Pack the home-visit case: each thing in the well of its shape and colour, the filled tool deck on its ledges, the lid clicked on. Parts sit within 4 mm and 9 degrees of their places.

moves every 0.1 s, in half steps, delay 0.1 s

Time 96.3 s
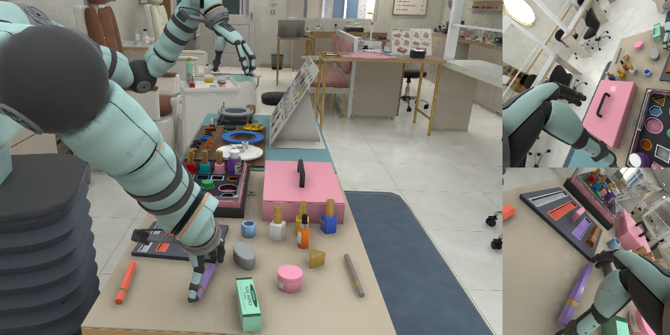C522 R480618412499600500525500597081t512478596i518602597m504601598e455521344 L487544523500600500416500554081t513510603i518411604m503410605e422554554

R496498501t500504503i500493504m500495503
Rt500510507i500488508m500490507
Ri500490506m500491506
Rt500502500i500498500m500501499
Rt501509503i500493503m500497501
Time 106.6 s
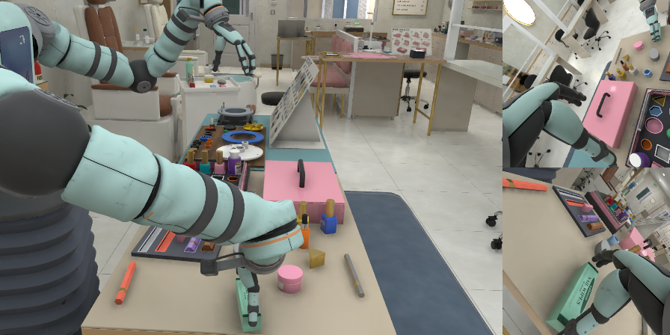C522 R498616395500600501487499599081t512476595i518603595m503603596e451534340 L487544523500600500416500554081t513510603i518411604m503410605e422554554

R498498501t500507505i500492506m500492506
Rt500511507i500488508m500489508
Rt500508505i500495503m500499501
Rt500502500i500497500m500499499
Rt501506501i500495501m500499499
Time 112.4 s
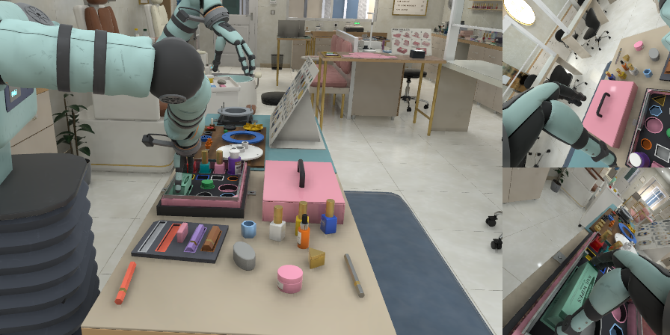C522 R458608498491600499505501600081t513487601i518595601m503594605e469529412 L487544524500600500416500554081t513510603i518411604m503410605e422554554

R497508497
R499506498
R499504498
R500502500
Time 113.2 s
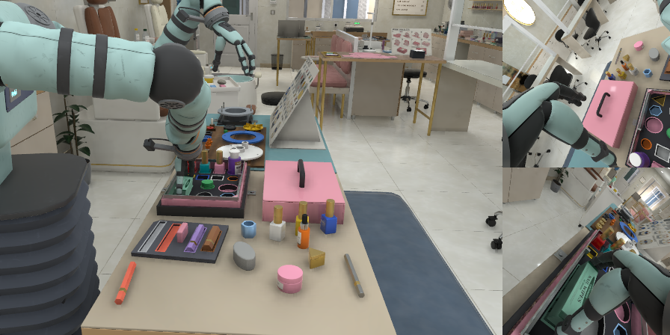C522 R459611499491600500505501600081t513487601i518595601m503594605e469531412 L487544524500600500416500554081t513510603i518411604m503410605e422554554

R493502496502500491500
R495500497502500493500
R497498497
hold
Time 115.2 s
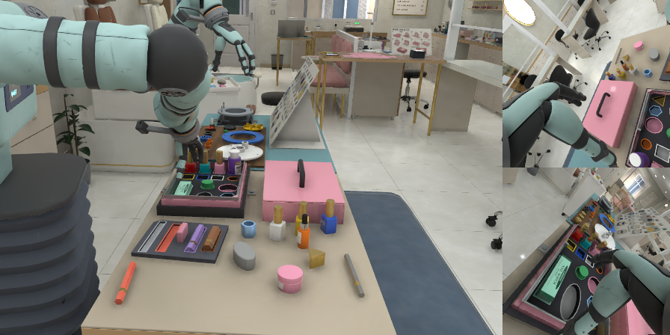C522 R464597487499600501524499597081t513478597i518601598m503601598e472524399 L487544524500600500416500554081t513510603i518411604m503410605e422554554

R521492458498520499500
R514502471498514499500
R507508483499508498500
R502504491499504498500
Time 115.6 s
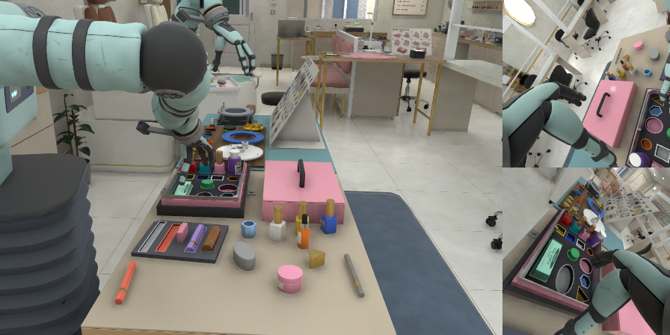C522 R469597479500600500537500593081t513478597i518601598m503601598e472522391 L487544524500600500416500554081t513510603i518411604m503410605e422554554

hold
R498498499
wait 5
R498498501
hold
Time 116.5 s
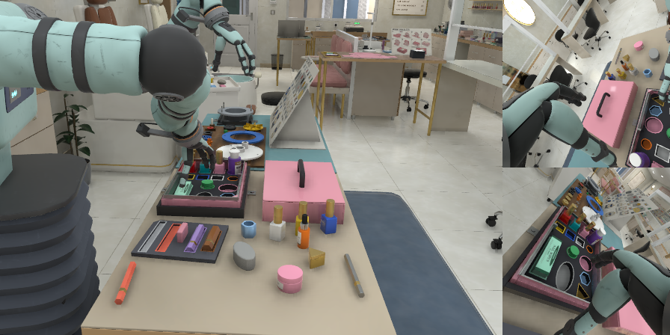C522 R469597479500600500538500593081t513478597i518601598m503601598e472523390 L487544524500600500416500554081t513510603i518411604m503410605e422554554

hold
hold
R506486484500506500500t500505503i500491505m500494504
R514476469500514500500t500511506i500486507m500488507
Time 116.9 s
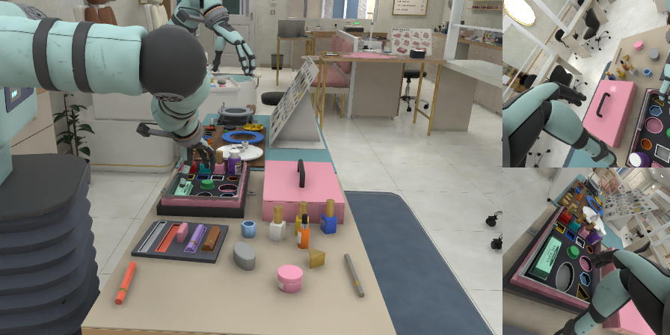C522 R469597479500600500538500592081t513478597i518601598m503601599e472523391 L487544524500600500416500554081t513510603i518411604m503410605e422554554

R524478453500522500500t500512506i500486507m500487506
R530486441500528500500i500488504m500487503
R536492431500532500500t500509503i500490502m500488501
R540498425500534500500t500511501i500493500m500488500
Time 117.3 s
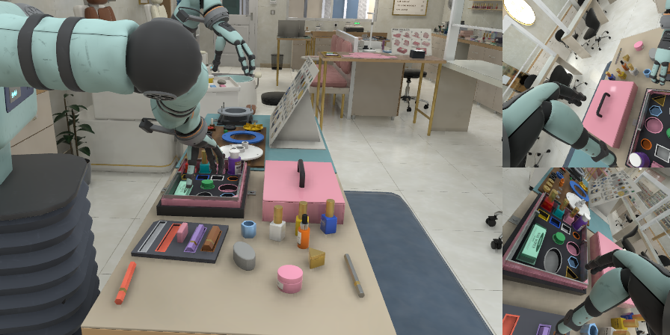C522 R475593468500600500555500584081t513490603i518584606m504586605e472521381 L487544524500600500416500554081t513510603i518411604m503410605e422554554

R540500425500536500500m500495500
R540504425500536500500t500505500i500497500m500496500e485496450
R540508425500536500500t500504500i500497500
R540514425498536501500t500504501i500497500m500498500
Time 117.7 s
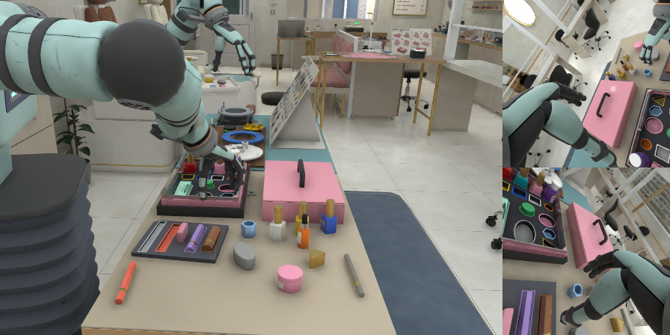C522 R485594451500600501575500566065t513500604i518578605m504577605e468521368 L487544523500600500416500554081t513510603i518411604m503410605e422554554

R538522426498536499500t500502500i500499500
R537530428499534498500t500504500i500498500m500498500
R530538441500528500500t500510500i499494500m500496500
R522542456500522500500t500501500i500499500m500499500
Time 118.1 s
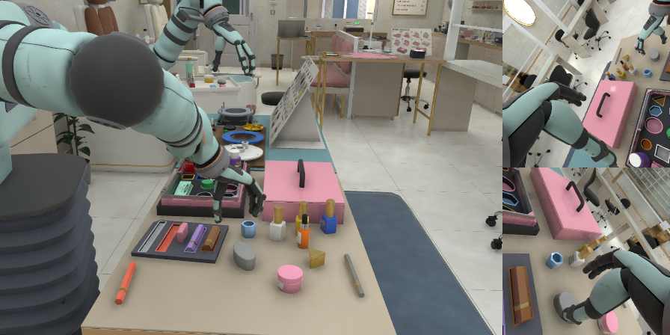C522 R494601435500600501590500544058t513504605i518575605m504575605e464524359 L487544523500600500416500554081t513510603i518411604m503410605e422554554

R513538475499514498500t500497500i500502500m500501500
R505528490
R499514498
Rm500501500
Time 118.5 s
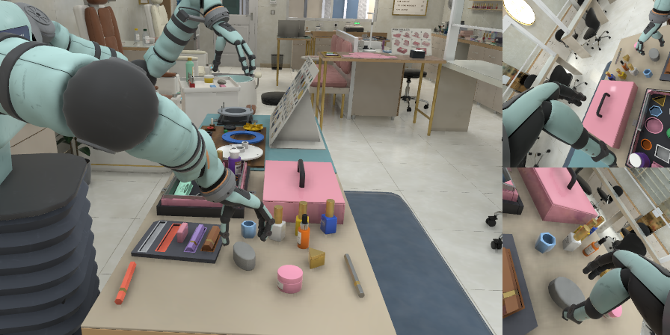C522 R496609431500600500593500536059t513504605i518575605m504575605e463529357 L487544523500600500416500554081t513510603i518411604m503410605e422554554

hold
R498496499
R498498499t500501500i500498500m500497500
R498506501t500507500i500492500m500491500e505500509
R498514501t500510500i500489500m500488500
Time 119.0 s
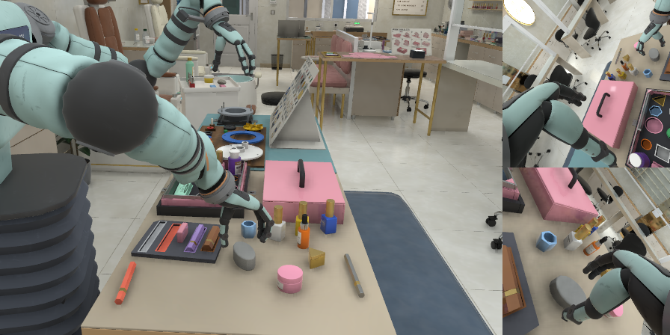C522 R496609431500600500593500536058t513503605i518575605m504574605e463530357 L487544523500600500416500554081t513510603i518411604m503410605e422554554

R498518501t500510500i500489500m500488500
R498518501t500510500i500490500m500495500
R498516501t500509500i500494500m500495500
R498512499t500503500i500499500m500499500
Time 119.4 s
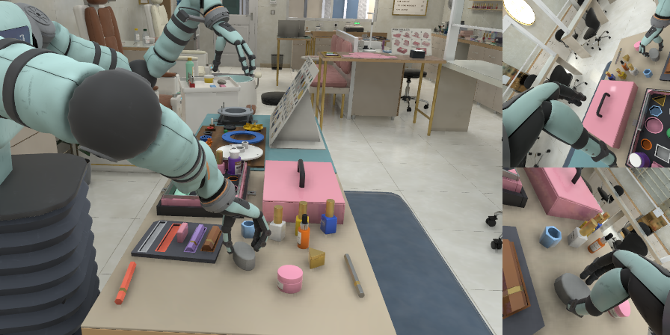C522 R496614431500600500593500536035t513515605i518562606m504562605e463532358 L487544523500600500416500554081t513510603i518411604m503410605e422554554

Rt500502499i500497499m500498499
Rt500507498i500493498m500497499
Rt501513497i500490498m500495499
hold
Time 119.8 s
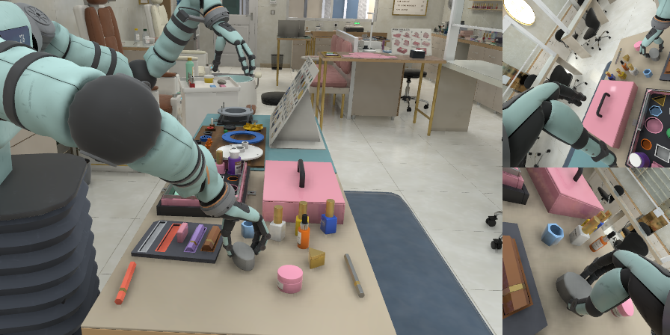C522 R496615431500600500593500536033t513515604i518560605m504561605e463533358 L487544523500600500416500554081t513510603i518411604m503410605e422554554

Rt501514497i499490498m500495499
hold
hold
Rt502513498i500493499
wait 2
Rt501513498
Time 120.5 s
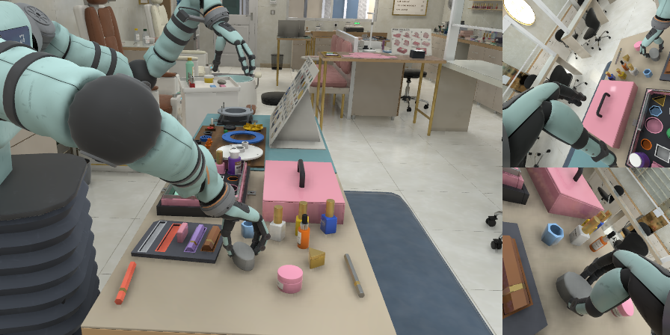C522 R496615431500600500593500536032t513516604i518561605m503561605e463533358 L487544523500600500416500554081t513510603i518411604m503410605e422554554

Rt500513498
Rt499513498
hold
hold
hold
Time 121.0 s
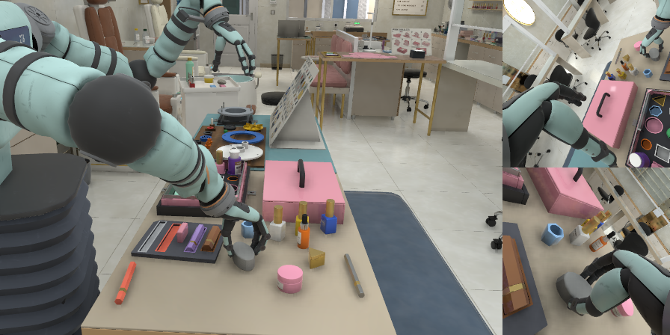C522 R496615431500600500593500536032t513516605i518561605m503561605e463533358 L487544523500600500416500554081t513510603i518411604m503410605e422554554

R498482501501502502500t502513498
R495462504
R489446520500504500500t503513498
R482440539499508502500
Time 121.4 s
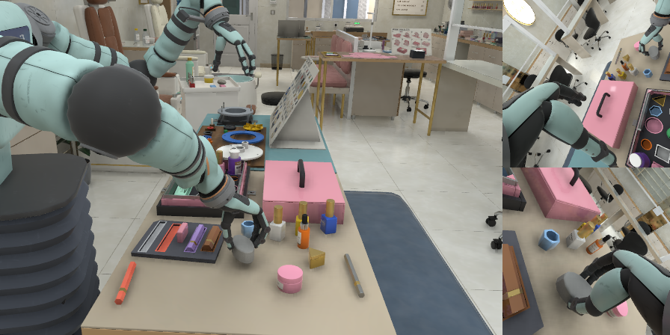C522 R496610432500600501594500535032t513516605i518561605m503561605e463531358 L487544523500600500416500554081t513510603i518411604m503410605e422554554

R475444562499512504500t501512498e527474555
R466450583499516504500t499512498
R462460595499518504500
R460470597499520504500
